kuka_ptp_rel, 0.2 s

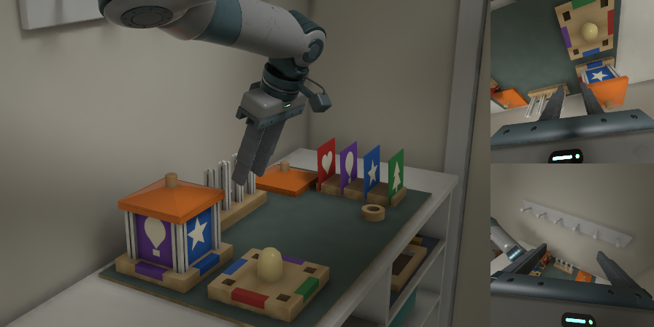R joints 68 25 -33 140 -122 100 43, 550 -36 623, 65 57 -50, 66 -75 0, 128. L joints 73 47 -106 121 42 -76 101, 553 250 176, 36 10 -93, -26 96 0, 42. Torso joints 875. Camera -307 895 577, 76 -56 -34, -60 -80 -1

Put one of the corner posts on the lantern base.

R: PTP_REL {A1 -0.03, A2 0.00, A3 -0.02, A4 0.06, A5 -0.03, A6 0.01, A7 0.03}
L: PTP_REL {A1 1.37, A2 -3.41, A3 1.63, A4 -7.07, A5 3.81, A6 1.06, A7 -1.38}
